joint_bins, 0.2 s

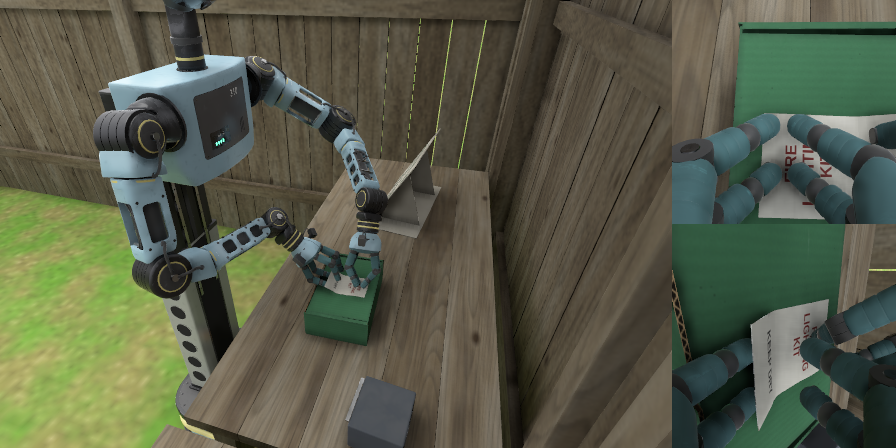R joints 8 20 -70 105 -33 -72 75, 387 -8 106, 74 5 -67, 66 5 75, 25, tips 19 -23 130, 19 18 131, -19 19 131, -19 -23 130. L joints 55 28 -89 81 85 -41 47, 465 -9 106, 5 -57 -82, -100 -7 -2, 4, tips 18 10 132, 19 -10 131, -19 -9 131, -19 11 131. Torso joints 841. Base. Camera 653 -755 808, -27 79 -56, 95 32 -1

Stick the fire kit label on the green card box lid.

128 128 128 128 128 128 128 36 128 133 127 128 120 126 128 119 126 128 138 127 128 128 128 128 128 128 128 8 128 128 128 128 128 128 128 127 128 128 128 128 128 128 128 128
